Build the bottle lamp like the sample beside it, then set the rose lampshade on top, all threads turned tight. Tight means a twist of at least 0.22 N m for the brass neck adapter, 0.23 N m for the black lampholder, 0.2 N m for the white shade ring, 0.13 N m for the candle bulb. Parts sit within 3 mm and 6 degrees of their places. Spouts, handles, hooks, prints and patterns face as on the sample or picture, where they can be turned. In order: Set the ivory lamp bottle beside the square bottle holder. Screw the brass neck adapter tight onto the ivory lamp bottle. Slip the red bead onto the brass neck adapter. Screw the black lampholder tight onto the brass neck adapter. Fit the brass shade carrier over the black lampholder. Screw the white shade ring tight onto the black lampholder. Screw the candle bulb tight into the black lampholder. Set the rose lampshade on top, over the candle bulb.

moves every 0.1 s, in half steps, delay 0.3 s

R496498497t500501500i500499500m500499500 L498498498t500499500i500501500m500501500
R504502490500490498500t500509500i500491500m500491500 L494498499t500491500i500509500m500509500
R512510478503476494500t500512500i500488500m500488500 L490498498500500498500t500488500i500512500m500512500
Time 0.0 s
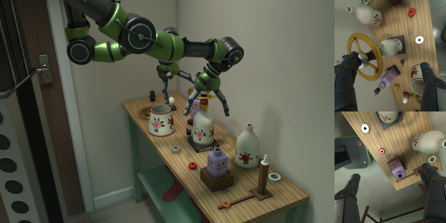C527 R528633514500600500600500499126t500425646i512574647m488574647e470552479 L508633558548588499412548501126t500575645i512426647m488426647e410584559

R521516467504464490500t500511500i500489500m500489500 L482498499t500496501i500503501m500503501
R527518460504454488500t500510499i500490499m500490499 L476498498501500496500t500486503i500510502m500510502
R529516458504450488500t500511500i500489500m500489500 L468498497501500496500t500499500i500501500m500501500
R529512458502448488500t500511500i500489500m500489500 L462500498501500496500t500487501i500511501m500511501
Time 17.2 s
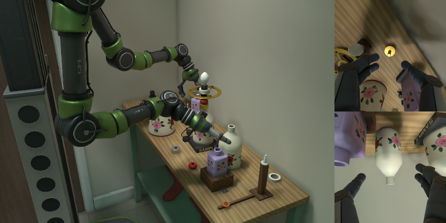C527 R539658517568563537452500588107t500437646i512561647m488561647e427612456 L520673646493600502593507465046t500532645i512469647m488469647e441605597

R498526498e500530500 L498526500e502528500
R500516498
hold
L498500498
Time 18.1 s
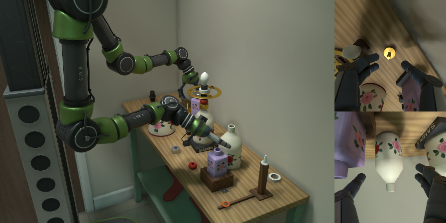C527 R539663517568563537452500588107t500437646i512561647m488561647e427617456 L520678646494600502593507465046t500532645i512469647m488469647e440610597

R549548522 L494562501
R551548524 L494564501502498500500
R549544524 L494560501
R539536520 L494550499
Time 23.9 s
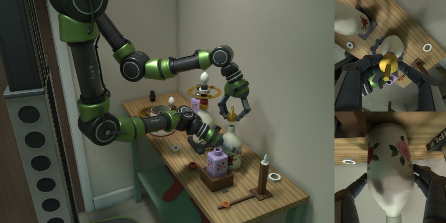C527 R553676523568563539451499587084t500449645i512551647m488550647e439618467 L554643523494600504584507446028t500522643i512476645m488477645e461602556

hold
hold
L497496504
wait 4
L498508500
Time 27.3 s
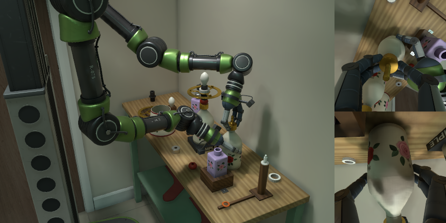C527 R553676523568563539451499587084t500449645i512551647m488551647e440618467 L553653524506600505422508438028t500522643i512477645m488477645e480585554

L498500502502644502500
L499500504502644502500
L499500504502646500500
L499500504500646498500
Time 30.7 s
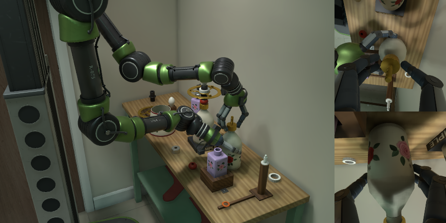C527 R553676523568563539451499587084t500450645i512551646m488551647e439618467 L553654524493600495577508563048t500534645i512468646m488468646e463599550

L495496503502354498500
L495496503502354500500
L495496503502354500500
L495496503502356500500
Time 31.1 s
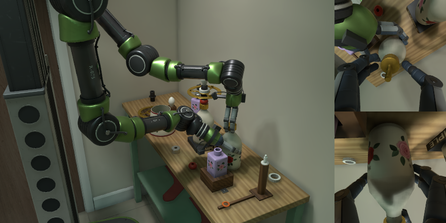C527 R553676523568563539451499587084t500450645i512551646m488551647e439618467 L554653524498600492519508598049t500534646i512467647m488468647e472590545

L494496501502356502500
L494496501502354502500
L494496501502354502500
L493496503502354502500
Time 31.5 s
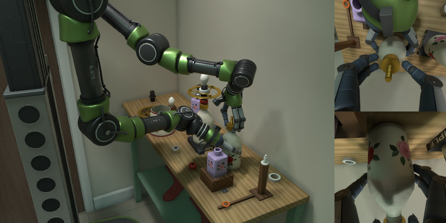C527 R553676523568563539451499587084t500450645i512551646m488551647e439618466 L554654523505600494436508577049t500534646i512467647m488468647e482578544

L493496503502354502500
L494496501500354502500
L494496501500354500500
L496496499498354500500
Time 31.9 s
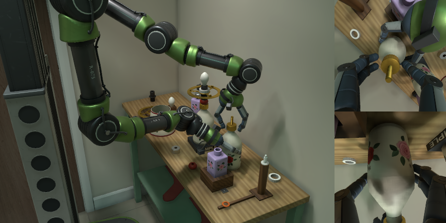C527 R553676523568563539451499587084t500450645i512551646m488551647e439618466 L554653523507600499402507518049t500534646i512467647m488468647e488572547

L496496499498354502500
L496498499498354502500
L496498499498354502500
L496498499498356500500
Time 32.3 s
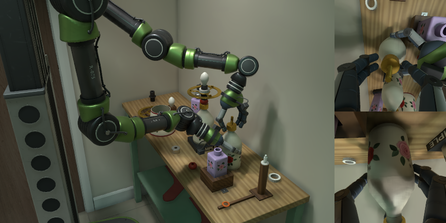C527 R553676523568563539451499587084t500450645i512551646m488551647e439618466 L554653523507600505418508443049t500534646i512467647m488468647e482583553

L496498499498356500500
L496498499498356500500
L498498500498354500500
L498496498498354500500
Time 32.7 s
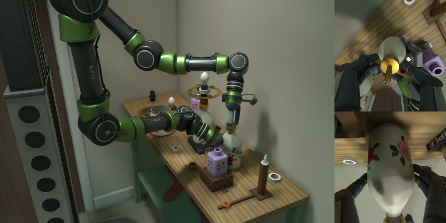C527 R553676523568563539451499587084t500450645i512551646m488551647e439618466 L554653524501600508483508402049t500534646i512467647m488468647e472594557

L500496500498354498500
L500496500498362498500
L500498498499400496500
L500498498498442498500
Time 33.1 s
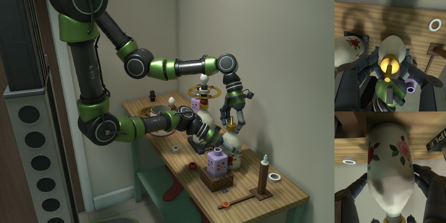C527 R553676523568563539451499587084t500450645i512551646m488551647e439618466 L554653524495600507558508419049t500534646i512467647m488468647e463601557

hold
hold
hold
hold
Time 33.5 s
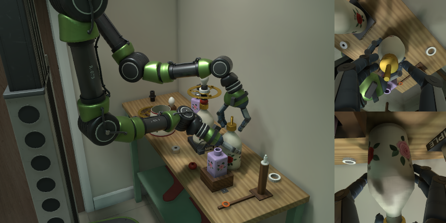C527 R553676523568563539451499587084t500450645i512551646m488551647e439618467 L554653524494600503587507451049t500534646i512468647m488468647e460603556

L496498499t500495500i500505500m500504500
Lt500492500i500508500m500507500
Lt500493498i500506499m500506499
L496498501t500497500i500503500m500503500
Lt500495500i500505500m500505500
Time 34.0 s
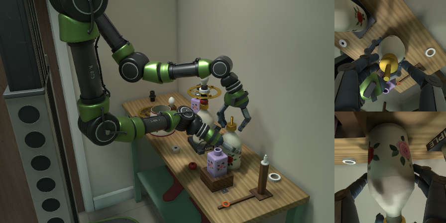C527 R553676523568563539451499587084t500450645i512551646m488551647e439618467 L554653523494600503588507452042t500530646i512471647m488471647e460603556

L496498501502508500500t500497501
L496498499502544500500t500498500i500502500m500502500
L496500499500588500500t500488496i500509497m500508497
L496500499500622500500t500479491i500515494m500514495
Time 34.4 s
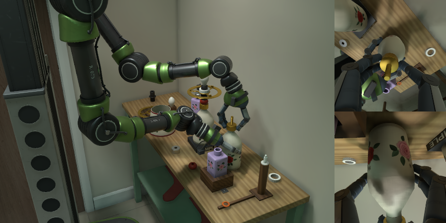C527 R553676523568563539451499587084t500450645i512551646m488551647e439618467 L554653523494600503587507451032t500525646i512476647m488476647e460603556

L496500499498638500500t500480492i500514495
L494498499498644500500i500514496
L494498499498648500500i500515496
L494498501498648502500
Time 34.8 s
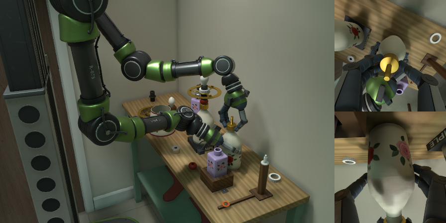C527 R553676523568563538451500587084t500450645i512551646m488551647e439618467 L554653523496600508550509414028t500523644i512477646m488478646e464600557

L494498501498648502500m500513496
L494496501498648502500
L495496503498648502500
L495496503497648504500
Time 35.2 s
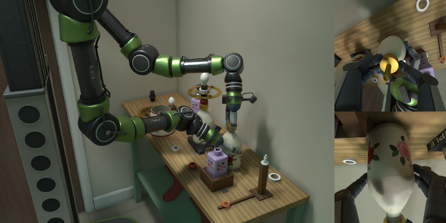C527 R553676523568563538451500587084t500450645i512551646m488551647e439618466 L553653523502600508473509404028t500523644i512477646m488478646e473593556

L497498504499648504500
L495498503499648504500
L495498503502650502500t500483494i500514496m500512497
L495498503502650502500
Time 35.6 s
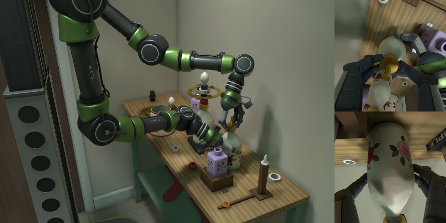C527 R552676523568563539451499587084t500450645i512551646m488551647e439618466 L553653524507600504413508452028t500523644i512477646m488478646e482582552

L497498504502650502500
L497498504502648502500
L499498504502648500500
L500498502502648500500
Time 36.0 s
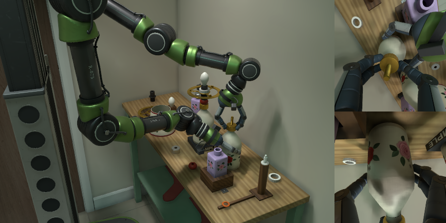C527 R552676523568563539451499587084t500450645i512551646m488551647e439618466 L553654524507600497405508530028t500523644i512477646m488478646e487572546

L500498502502650498500
L500498502502650498500i500513496
L500498502502650498500m500511497
L500498502504650499500t500483495
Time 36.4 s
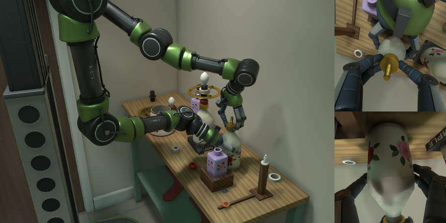C527 R552676523567563539451499587084t500450645i512551646m488551647e439618466 L553654524503600492455508589028t500523644i512478646m488478646e481580544

L500498500503650496500
L500498500503648496500
L498498500503648496500
L498498500501648496500
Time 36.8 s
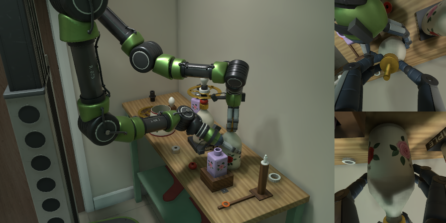C527 R553676523568563539451499587084t500450645i512551646m488551647e439618466 L554654524496600492533508594028t500523645i512478646m488478646e470592546

L500500500501642496500
L500498500501604496500t500484495i500512496m500510497
L500498500501560496500t500485495
hold
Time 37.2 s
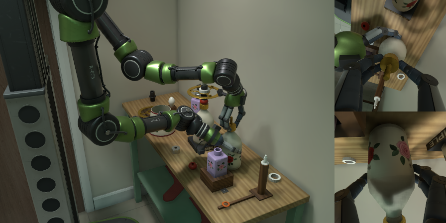C527 R553676523568562539451500587084t500450645i512551646m488551647e439618467 L554654524492600497590508542028t500523645i512478646m488478646e462600551

hold
L498498502
hold
Lt500488497i500509498m500507498
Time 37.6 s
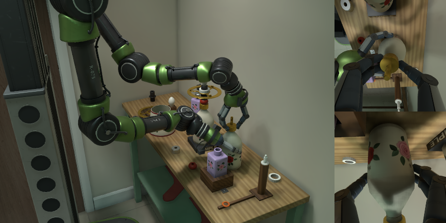C527 R553676523568563538451500587084t500450645i512551646m488551647e440618467 L554654524493600500598507518028t500523645i512478646m488478646e460602552

Lt500496499i500503499m500503499
L496498501500502500500t500501500i500499500m500499500
Lt500502500i500498500m500498500
L496498501500496500500t500503500i500497500m500497500
L498498502500462500500t500503500i500496500m500496500
L497498504500426500500t500508500i500492500m500492500
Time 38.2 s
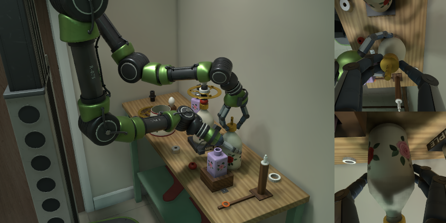C527 R553676523568563538451500587084t500450645i512551646m488551647e440618467 L554654524493600499598507517033t500526645i512476646m488477646e460602553

L499498504500396500500t500508500
L499498504500382498500t500505500
L498496502500378498500t500501500m500497500
L498496502502376498500
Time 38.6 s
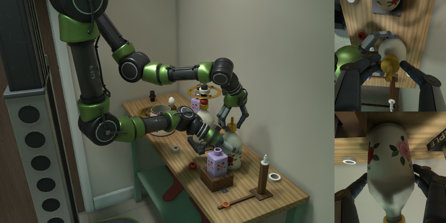C527 R553676523568563538451500587084t500450645i512551646m488551647e440618467 L554654524493600496585508552047t500534645i512469647m488469646e462600551

L495496503502376498500
L495496503502376498500
L495498503502376498500
L495498503502382500500
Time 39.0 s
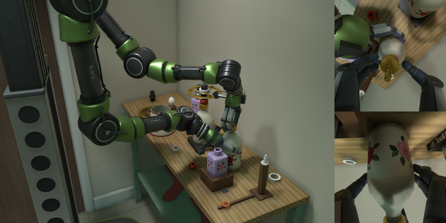C527 R553676523568563538451499587084t500450645i512551646m488551647e439618467 L554654524497600493534507594049t500534645i512468647m488468646e469593546

L495496503502414500500
hold
L495496503500480500500
hold
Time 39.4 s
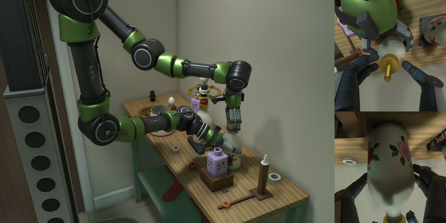C527 R553676523568563539451499587084t500450645i512551646m488551647e439618467 L554654524502600493480507598049t500534645i512468647m488468646e477584544

L498498502
hold
hold
Lt500496500i500504500m500504500
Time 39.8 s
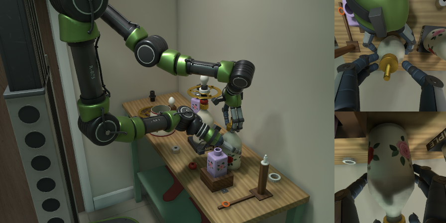C527 R553676523568563539451499587084t500450645i512551646m488551647e439618466 L553654524502600494472507596049t500534645i512468647m488468646e478583544

L498498500t500488500i500512500m500511500
Li500512500m500511500
Lt500498500i500502500m500502500
Lt500490497i500508498m500507498
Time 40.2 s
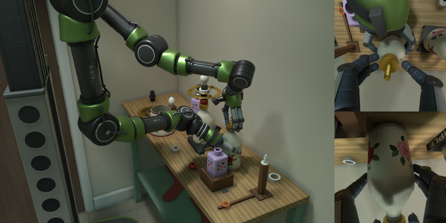C527 R553676523568563539451499587084t500450645i512551646m488551647e439618466 L553654524502600494472507596042t500530645i512471647m488471646e478583544

L498498502500508500500t500481493i500515495m500514496
L500498502500540500500t500474489i500520493m500520494
L500498500498580500500m500518494
L500498500498612500500t500475490i500520493m500519494
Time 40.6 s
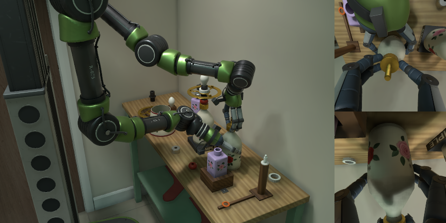C527 R553676523568563539451499587084t500450645i512551646m488551647e439618467 L554654524502600494473507596029t500524645i512477646m488477646e478583544

L500498500500628500500
L502498500500634498500
L502498498500636498500m500519493
L500498498500636498500
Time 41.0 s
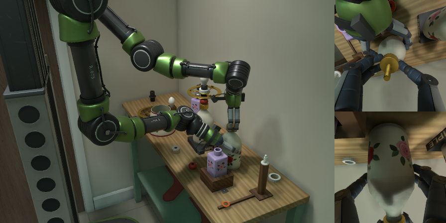C527 R552676523568563539451499587084t500450645i512551646m488551647e439618466 L554654524497600493530508595027t500523644i512478646m488478646e472590545

L500496498500634498500
L500496498501616496500
L500496500501594496500
L498496500501560496500
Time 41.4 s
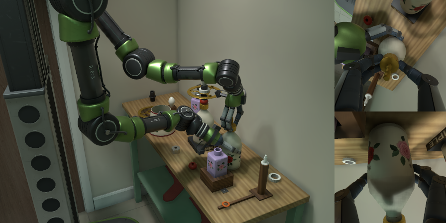C527 R553676523568563538451499587084t500450645i512551646m488551647e440618467 L554654524493600496581508559027t500523644i512478646m488478646e464598550

L497498504500534498500i500524491m500515494
hold
Lt500478491m500513495
hold
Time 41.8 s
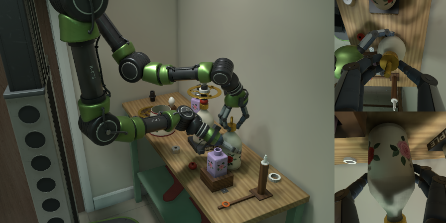C527 R553676523568563537452500588084t500450645i512552646m488552647e440618467 L554654523494600499597507522026t500522644i512475647m488482645e460601552

hold
Rt500522498i500480499m500481499 Lt500483494i500519494m500509497
Rt500507500i500493500m500494500 Lt500494498i500507498m500503499
Rt500499500i500501500m500501500 Lt500501500i500499500m500499500
R496498499t500498500i500502500m500502500 L497496508t500502500i500498500m500498500
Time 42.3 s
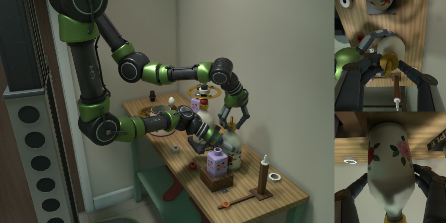C527 R553676523569563537452501588085t500450645i512552646m488552647e440618467 L554654523494600499598506520026t500522644i512475647m488482645e460601552

R487488494t500497500i500503500m500503500 L495478507t500503500i500497500m500497500
R472476485t500496500i500504500m500504500 L495454507t500504500i500497500m500496500
R455458477t500488500i500510500m500510500 L495422505t500506501i500496500m500491501
R442446469t500491501i500506500m500507500 L493402503t500506501i500498500m500491501
R440442468i500504500m500504500 L481404507502498500500t500504501
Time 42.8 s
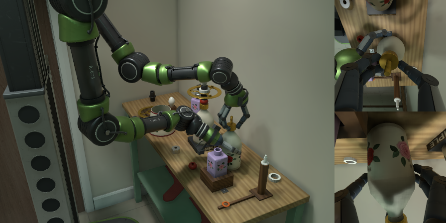C527 R551675522568563538451500587092t500446645i512555646m488555647e438618465 L554651524494600499598507519034t500525644i512471647m488477646e460602552

R445446465 L462418512504498499500m500497500
R461450453 L435450514507496497500t500501500
R475450439 L411480510509496495500
R492446420498498498500 L399522496509496495500
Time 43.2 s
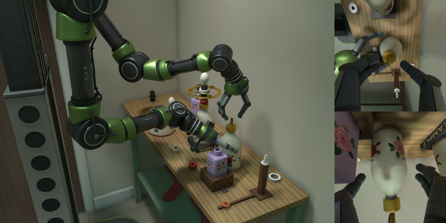C527 R544668518568563539451500587108t500437645i512561647m488562647e429618458 L553638524494600499598506520044t500531645i512469647m488469647e460601552

R503442403496496497500 L396554482507496497500
R513442393 L403584473
R518444387496496497500 L412602470502498498500
R524446388 L423616474498498500500
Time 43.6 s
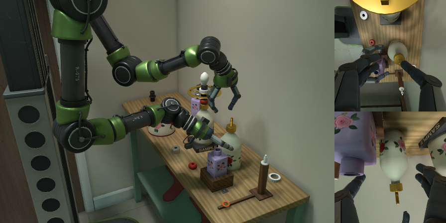C527 R540660508567563539450500587108t500437646i512562647m488562647e420616454 L540636525497600503598503522045t500531645i512469647m488470646e449608554

R527448393 L432622479
R532452402 L441626489494500499500
R534458414500502500500 L447624492492500499500
R537466435502504500500 L456614497
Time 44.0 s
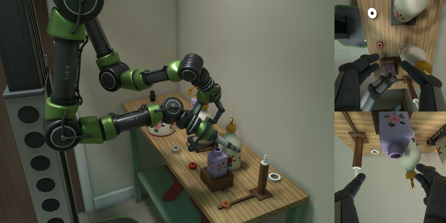C527 R543650488567563540448501585108t500437646i512562647m488562647e414615459 L526654521497600504597502524045t500531645i512469647m488470646e437613557

R538474453504506501500 L466600499494500499500
R530480466 L476580500
R522484473 L484562499
R511488481 L490538500498500500500
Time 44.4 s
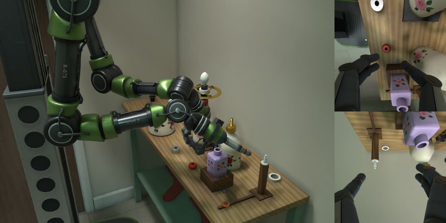C527 R549645476567563539449500586108t500437646i512562647m488562647e417616464 L519673520497600501597502524045t500531645i512469647m488470646e429616560

R504492488500502500500 L494520501
hold
hold
hold
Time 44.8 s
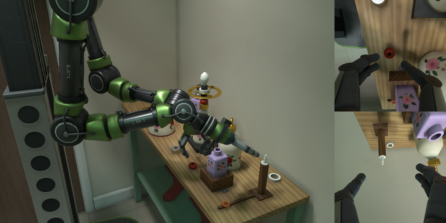C527 R552643473568562539450499587108t500437646i512562647m488562647e420617465 L517681519497600500597503523045t500531645i512469647m488470646e428616561

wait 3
R497500504
hold
hold
R498498502
